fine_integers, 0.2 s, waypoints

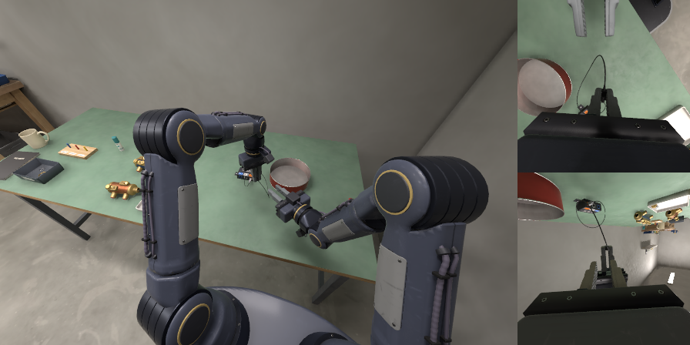R 473 101 1003, 59 79 -18, -80 60 0, 24. L 527 187 986, -7 -7 -99, -73 68 0, 9. Camera 50 25 1544, 66 21 -72, 31 -95 0
47263,10053,100298,-8031,16068,6703,2357,52669,18701,98606,12118,-27930,600,888

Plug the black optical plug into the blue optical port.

45509,7712,100923,-8047,16032,6726,2357,53532,22855,95924,9573,-29132,508,0
